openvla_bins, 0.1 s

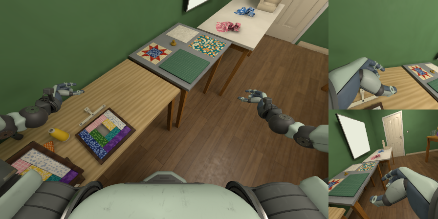R 380 -70 602, -57 -33 75, 76 -55 34, 34, tips 13 7 105, 13 71 106, 5 36 62, -8 34 55. L -386 -95 562, 57 -32 75, 76 55 -35, 33, tips 13 -8 105, 13 -71 105, 6 -36 62, -8 -34 55. Base. Head 0 58. Camera 750, 0 -53 -85

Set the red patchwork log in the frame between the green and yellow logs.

128 128 128 128 128 128 104 128 128 128 128 128 128 128 128 128 128 128 128 128 128 128 128 128 128 106 128 128 128 128 128 128 128 128 128 128 128 128 128 129 129 128 128
